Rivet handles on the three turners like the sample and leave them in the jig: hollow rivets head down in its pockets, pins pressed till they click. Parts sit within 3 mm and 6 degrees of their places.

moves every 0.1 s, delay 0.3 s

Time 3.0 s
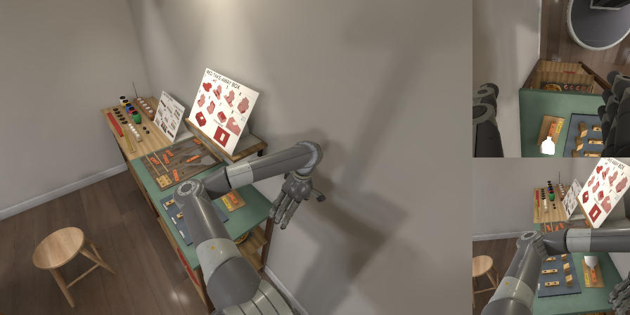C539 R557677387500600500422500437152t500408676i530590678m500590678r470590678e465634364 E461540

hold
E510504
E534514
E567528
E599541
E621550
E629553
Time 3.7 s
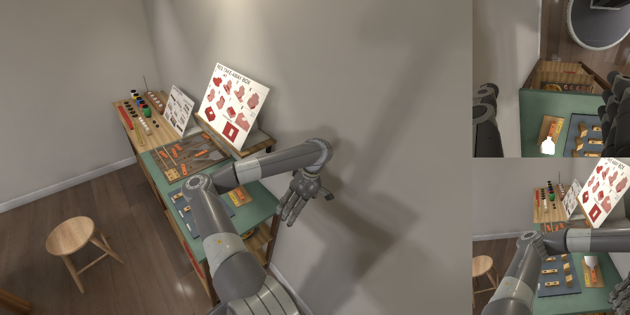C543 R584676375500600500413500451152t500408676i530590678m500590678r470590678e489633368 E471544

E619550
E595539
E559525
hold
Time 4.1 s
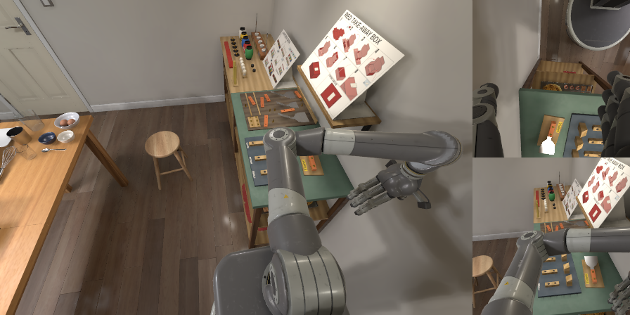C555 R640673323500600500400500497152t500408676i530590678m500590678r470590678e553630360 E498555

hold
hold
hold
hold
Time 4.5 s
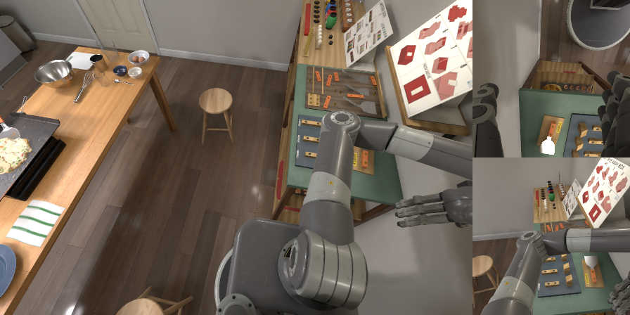C559 R655671294500600500402500517152t500408676i530590678m500590678r470590678e577628348 E510560

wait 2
B501500503
B502500510
B503500519
B505500526
B507500533
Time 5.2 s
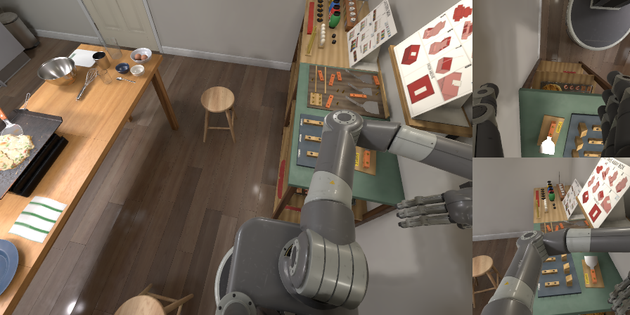C560 R655671293500600500402500518152t500408676i530590678m500590678r470590678e577628349 E510560

R500500501 B508500540
B509500547
R499500501 B510501554
B511501560
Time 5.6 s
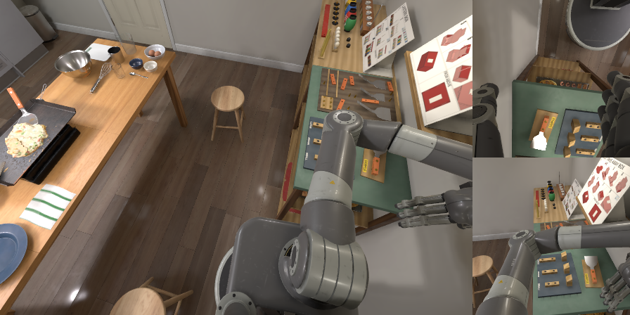C560 R655671293500600500402500518152t500408676i530590678m500590678r470590678e576628349 E510560

B513501563
B514501568
B514501572
B514501576
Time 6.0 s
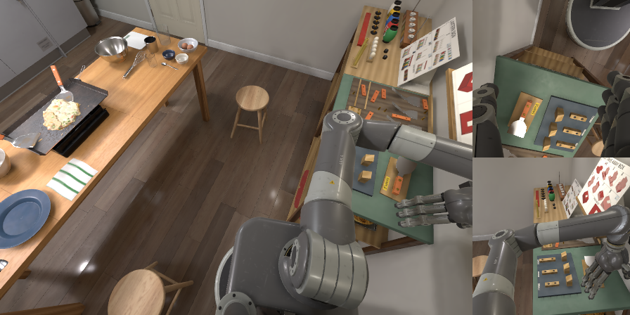C560 R655671294500600500402500518152t500408676i530590678m500590678r470590678e577628348 E510560

R499499500 B515501578
B516501580
B516501581
B516501582
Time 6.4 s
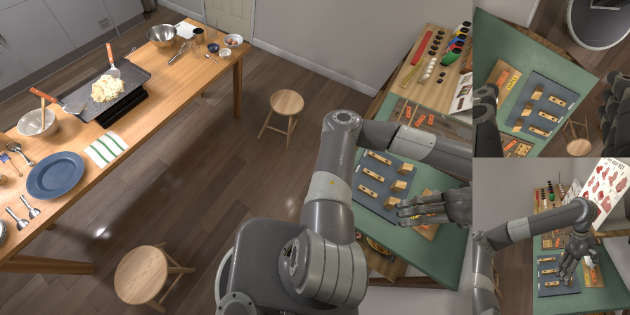C560 R655671294500600500402500518152t500408676i530590678m500590678r470590678e577628348 E510560

B516501582
B516501581
B516501579
B515501577
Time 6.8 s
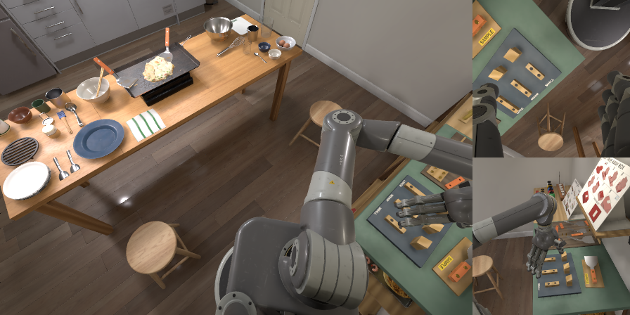C560 R655671294500600500402500518152t500408676i530590678m500590678r470590678e574628350 E510560

B514501573
B513501569
B513501565
B512501560
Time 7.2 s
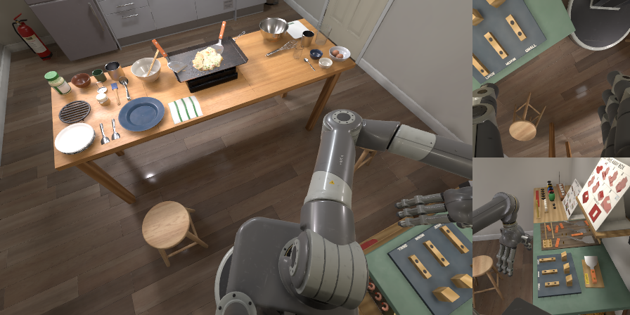C560 R655671293500600500402500518152t500408676i530590678m500590678r470590678e574628350 E510560

B511501553
R500500499 B509501547
B508501541
R500500499 B507501534
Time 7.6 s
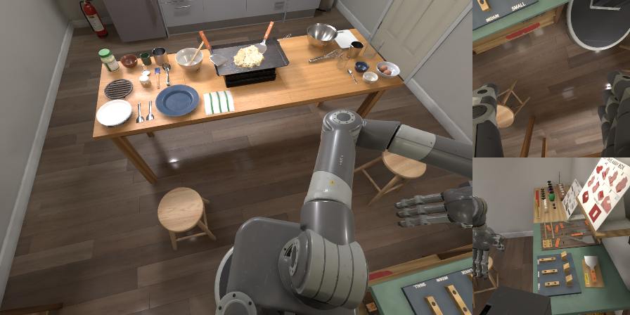C560 R655671293500600500402500518152t500408676i530590678m500590678r470590678e575628349 E510560

R500500499 B505501526
B503501519
B502501512
R501500499
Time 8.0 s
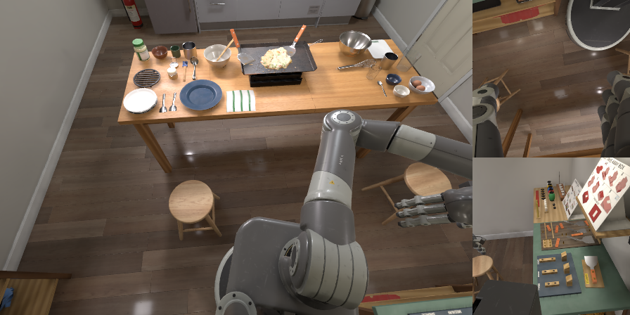C560 R655671293500600500402500518152t500408676i530590678m500590678r470590678e577628348 E510560

hold
R500500499
hold
hold
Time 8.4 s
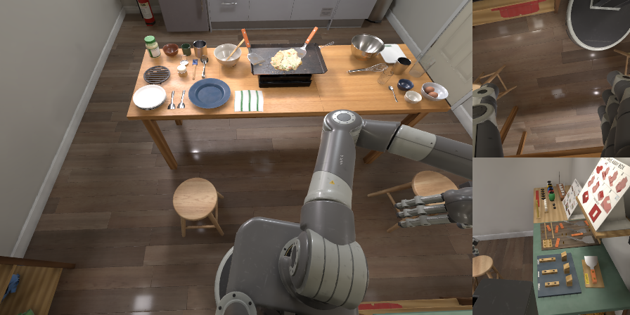C560 R656671293500600500402500518152t500408676i530590678m500590678r470590678e578628348 E510560

hold
hold
B500500500
B502500497
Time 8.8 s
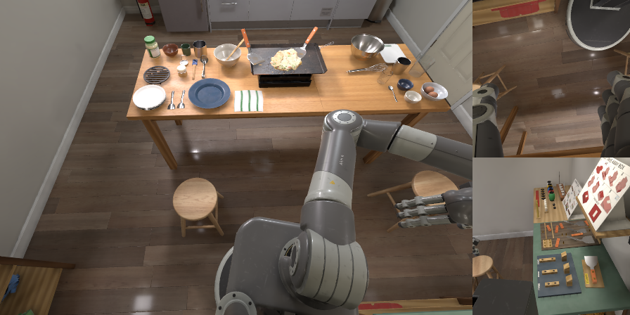C560 R655671293500600500402500518152t500408676i530590678m500590678r470590678e578628348 E510560

B506500492
B510500486
B514500480
B517500474
B521499468
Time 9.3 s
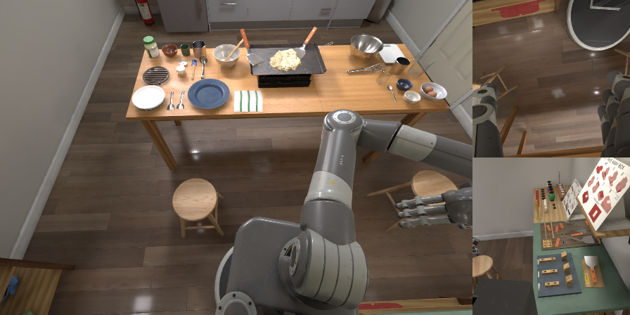C560 R655671293500600500402500518152t500408676i530590678m500590678r470590678e578628348 E510560

R501500499 B525499463
B529499459
B532498455
B535498449
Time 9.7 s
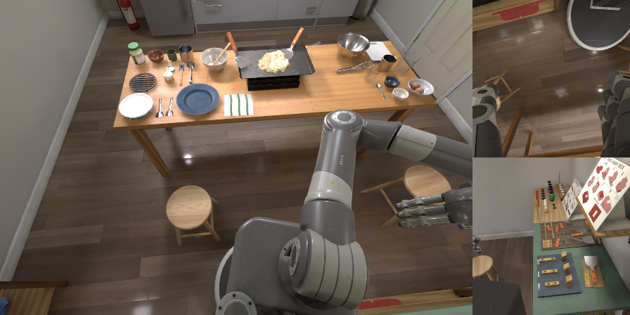C560 R656671293500600500402500518152t500408676i530590678m500590678r470590678e580628349 E510560

B538498446
B541497443
B544497438
B547496436
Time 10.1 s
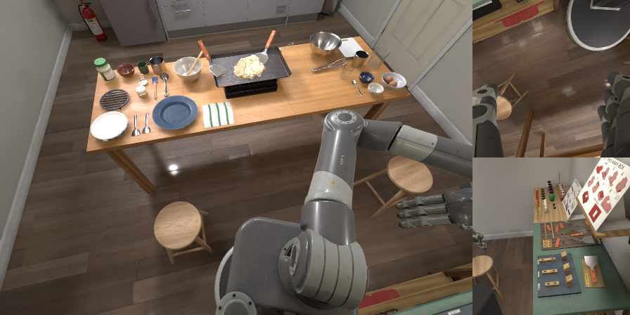C560 R656671293500600500402500518152t500408676i530590678m500590678r470590678e581628349 E510560

B550496433
B552496432
B554496430
B556495427
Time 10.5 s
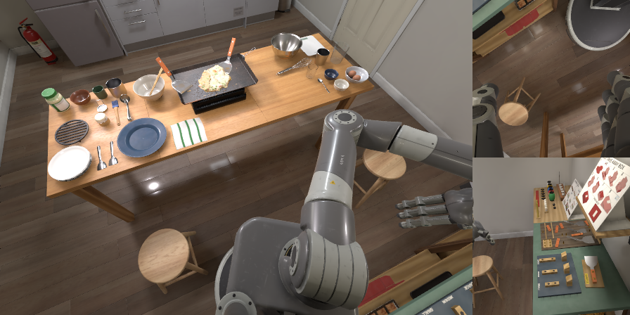C560 R656671293500600500402500518152t500408676i530590678m500590678r470590678e581628350 E510560

B558495424
B559495424
R500500499 B561495423
R500500499 B562495420
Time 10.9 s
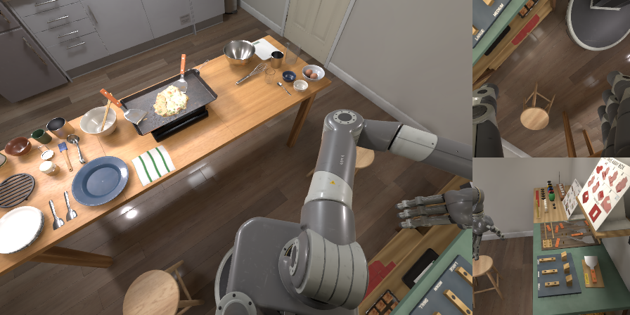C560 R656671293500600500402500518152t500408676i530590678m500590678r470590678e582628350 E510560

B563495419
B563494417
B563494417
B564494418
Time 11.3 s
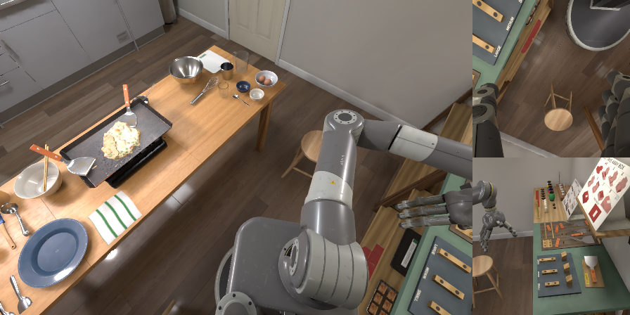C560 R656671292500600500402500518152t500408676i530590678m500590678r470590678e582628350 E510560

B564494419
B563494418
B562494419
B562494421
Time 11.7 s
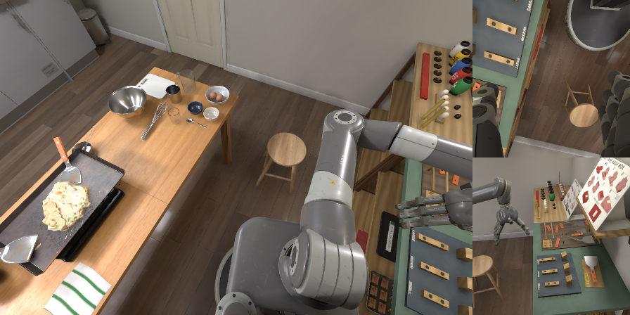C560 R656671293500600500402500518152t500408676i530590678m500590678r470590678e582628350 E510560

B561495423
B560495425
B558495425
B556495428
